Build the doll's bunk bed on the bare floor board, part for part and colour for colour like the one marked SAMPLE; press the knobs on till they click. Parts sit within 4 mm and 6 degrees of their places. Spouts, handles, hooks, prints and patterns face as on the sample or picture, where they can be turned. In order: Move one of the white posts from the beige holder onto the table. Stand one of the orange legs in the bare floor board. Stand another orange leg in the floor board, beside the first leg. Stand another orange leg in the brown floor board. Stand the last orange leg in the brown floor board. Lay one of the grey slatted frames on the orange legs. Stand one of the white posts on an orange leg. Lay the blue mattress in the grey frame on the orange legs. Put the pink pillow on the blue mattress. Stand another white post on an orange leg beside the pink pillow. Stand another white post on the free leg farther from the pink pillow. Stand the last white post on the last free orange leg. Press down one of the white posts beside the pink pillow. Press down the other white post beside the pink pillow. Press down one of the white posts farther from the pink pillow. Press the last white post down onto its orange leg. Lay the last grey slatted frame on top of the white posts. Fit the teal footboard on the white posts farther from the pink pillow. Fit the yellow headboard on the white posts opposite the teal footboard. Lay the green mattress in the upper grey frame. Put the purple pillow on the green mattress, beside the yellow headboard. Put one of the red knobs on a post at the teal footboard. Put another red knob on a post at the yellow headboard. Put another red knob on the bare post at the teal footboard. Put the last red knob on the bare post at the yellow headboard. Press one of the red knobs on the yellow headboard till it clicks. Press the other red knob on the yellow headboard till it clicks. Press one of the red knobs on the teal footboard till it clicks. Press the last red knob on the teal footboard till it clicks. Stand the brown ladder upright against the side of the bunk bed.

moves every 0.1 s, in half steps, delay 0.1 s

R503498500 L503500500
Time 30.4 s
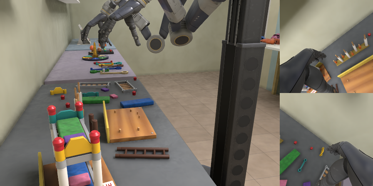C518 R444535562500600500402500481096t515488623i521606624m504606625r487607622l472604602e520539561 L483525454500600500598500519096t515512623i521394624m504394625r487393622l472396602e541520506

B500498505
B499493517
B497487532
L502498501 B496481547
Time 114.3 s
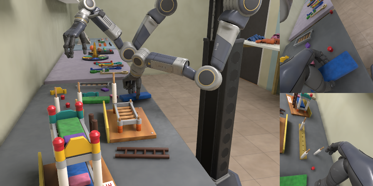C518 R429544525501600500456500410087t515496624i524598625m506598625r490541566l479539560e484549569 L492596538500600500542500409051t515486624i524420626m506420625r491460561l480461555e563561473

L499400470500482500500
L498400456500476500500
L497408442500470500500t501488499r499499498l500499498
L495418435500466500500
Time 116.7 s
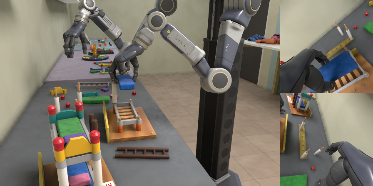C518 R429544525501600500456500410087t515496624i524598625m506598625r490541566l479539560e484550569 L485564470500600501599500517051t515486624i524420626m506420625r490458556l478458550e572562466

L501572496
L501568498
L503558500500500500500
L503544500
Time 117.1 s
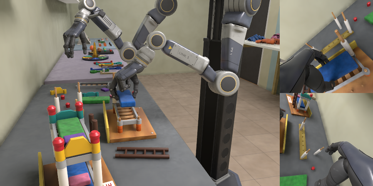C518 R429544525501600500456500410087t515496624i524598625m506598625r490541566l479539560e484550569 L484578469500600500598500518051t515486624i524420626m506420625r490458556l478458550e578565470

L503524500
L503508500
hold
hold
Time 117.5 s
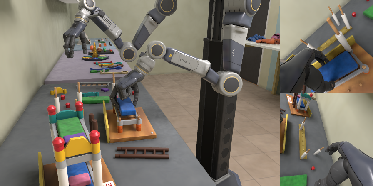C518 R429544525501600500456500410087t515496624i524598625m506598625r490541566l479539560e484549569 L485585469500600500598500518051t515486624i524420626m506420625r490458556l478458550e581566472

R494498513502504501500 L501500496501498498500
R482498530502506501500 L501504490
R467498551499510502500 L501510493503500500500
R455498567499514502500 L501516498
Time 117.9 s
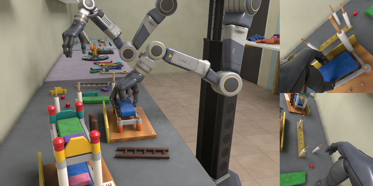C518 R426544529500600500454500411087t515496624i524598625m506598625r490541566l479539560e483549570 L484585468500600501598499519051t515486624i524420626m506420625r490458556l478458550e581566472

R448498582500516500500 L503518500
R444498586500516500500 L503514500t501491499i500505499m500504499r500499500
R446498583502516501500 L503508500t500497500i500502500m500501500
R451498574502514501500 Lt500501500i500499500m500499500r500501500
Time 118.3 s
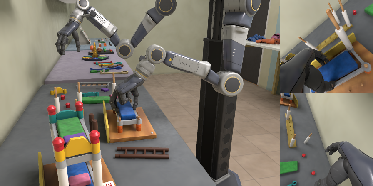C518 R412544549500600500442500418087t515496624i524598625m506598625r490541566l479539560e479545577 L484588468500600502598500519051t515487624i524420625m506420625r490457556l478458550e583566473

R463498555502510501500 Lt500502500i500497500m500497500r500501500
R477498536502508501500 Lt500503500i500496500m500496500
R488498516 Lt500503500i500494500m500494501
R499498504 L503502500t500505500i500493500m500493501r500500503l501502502
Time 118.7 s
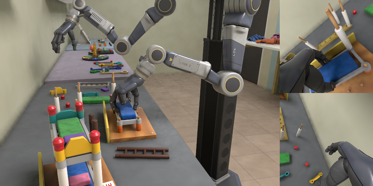C518 R406544558500600500437500422087t515496624i524598625m506598625r490541566l479539560e477542580 L484588468500600502598500519056t515489624i524419625m506418625r490458556l478458550e583566473

L503488500t500503500i500494500m500494501r500501503l500502505
L503468500m500493501r500501507l500501504
L503438503i500501500m500499500l500501506
L500414506m500502500
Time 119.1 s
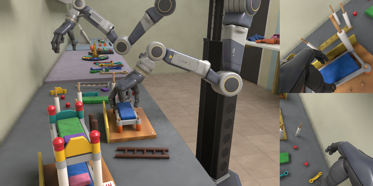C518 R406544558500600500437500422087t515496624i524598625m506598625r490541566l479539560e477542580 L484582468500600502598499519066t515493624i524412626m506411626r490459562l478460555e580565471

L499400513500504500500r500501503l501501504
L497398519500508500500r500500502
L495402530500514500500r500500502
L492410546500520500500t500496500i500504500m500504500
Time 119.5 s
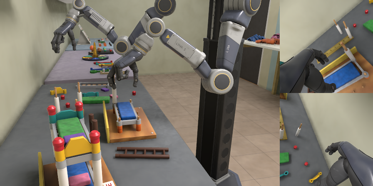C518 R406544558500600500437500422087t515496624i524598625m506598625r490541566l479539560e477542580 L483560473500600501599500513064t515493624i524414626m506414626r490460565l479461559e567560464

L487430563500526500500i500501500m500502499e432462478
L484452576500532500500t500497500i500503500m500503500e441464489
L482478585500534500500t500497500m500502500
L481500586500536500500t501493500i500504500m500504500r500500498l500499499
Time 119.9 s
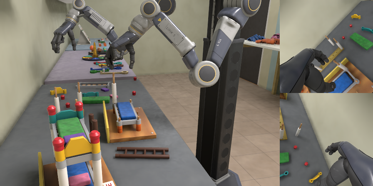C518 R406544558500600500437500422087t515496624i524598625m506598625r490541566l479539560e477542580 L479549488501600501600499491058t515489624i524417626m506417626r490460566l479461559e554553462

L481518586500536500500t500498500i500501500m500501500r499500500l500499500
L482530585502536501500t500501500r500500501
L483538586502536501500l500500501
L482544588502536501500i500499500m500499500r500500501
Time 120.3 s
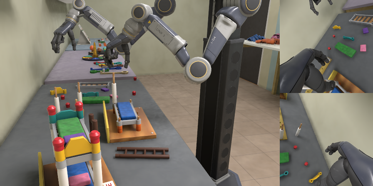C518 R406544558500600500437500422087t515496624i524598625m506598625r490541566l479539560e477542580 L475555508501600500593499464055t515488624i524418626m506418625r490460566l479461559e550552466

L481548586500534503500
L482550585500534503500t500501500
L482548585500536503500
L481548586502536501500
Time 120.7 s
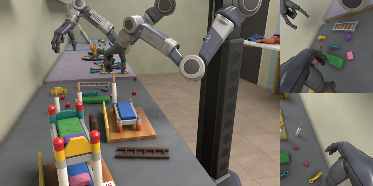C518 R406544558500600500437500422087t515496624i524598625m506598625r490541566l479539560e477542580 L470566526501600500580499440056t515489624i524418626m506418625r490460566l479461560e546550471

L481550586502536501500
L482552582500534503500
L484558571500530503500
L487564558502524501500
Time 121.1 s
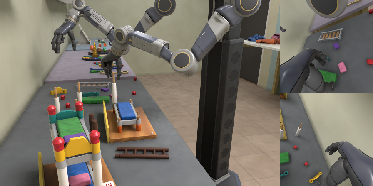C518 R406544558500600500437500422087t515496624i524598625m506598625r490541566l479539560e477542580 L466576543500600499564499423056t515489624i524418626m506418625r490460566l479461560e542547477

L493568539502516501500
L496568523502510501500
L499558510
L500542503
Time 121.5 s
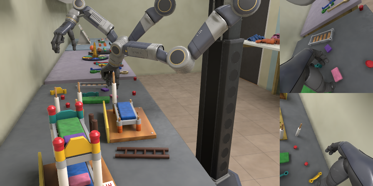C518 R406544558500600500437500422087t515496624i524598625m506598625r490541566l479539560e477542580 L464592551501600500555499417056t515489624i524418626m506418625r490460566l479461560e540546484

L503520500
L503506500
hold
hold
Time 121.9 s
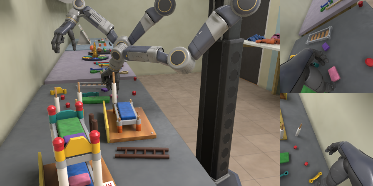C518 R406544558500600500437500422087t515496624i524598625m506598625r490541566l479539560e477542580 L464595551500600500555500417056t515489624i524418626m506418625r490460566l479461560e540546484

L504508498
L504518498
L504526498
L504526498
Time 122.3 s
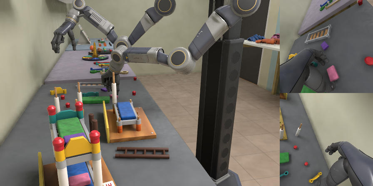C518 R406544558500600500437500422087t515496624i524598625m506598625r490541566l479539560e477542580 L464599551500600500555500417056t515489624i524418626m506418625r490460566l479461560e541547484

L504524498
L503518500
L503510500
hold
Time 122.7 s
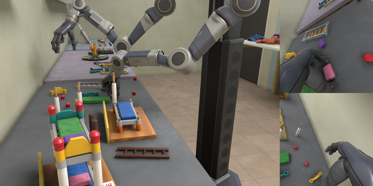C518 R406544558500600500437500422087t515496624i524598625m506598625r490541566l479539560e477542580 L464603551500600500555500417056t515489624i524418626m506418625r490460566l479461560e541547485

hold
Lt500496500i500504500m500504500
Lt500495500i500505500m500505500
Lt500495500i500505500m500505500
Lt500496500i500505500m500505500
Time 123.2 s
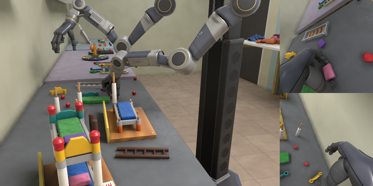C518 R406544558500600500437500422087t515496624i524598625m506598625r490541566l479539560e477542580 L464603551500600500555500417049t515485624i524421626m506421625r490460566l479461560e541547485

Lt500496500i500505500m500505500
Lt500496500i500505500m500505500
Lt500496500i500506500m500505500
Lt500498500i500501500m500501500
Lt500493499i500503499m500502499r500500499l500500499
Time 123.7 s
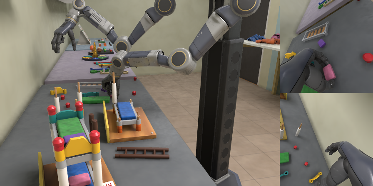C518 R406544558500600500437500422087t515496624i524598625m506598625r490541566l479539560e477542580 L464603551500600500555500417041t515483625i524427626m506427626r490460566l479461560e541547485

Lt501488498i499504499m500504498r500500497l501500497
L503496500t501487498i499505499m500505498
L503480500t501487498i499507499m500506499r500500497
L501458498t501488498r500500497l501500498
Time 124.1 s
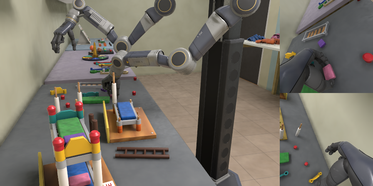C518 R406544558500600500437500422087t515496624i524598625m506598625r490541566l479539560e477542580 L464603551500600500555500417040t515481624i524427625m506426625r490460564l479461557e541547485

L504430493l501500498
L506406487500496500500m500506498r500500497l500500498e490490475
L509396474500490500500r500500497l500500498e492490469
L513398461500486500500
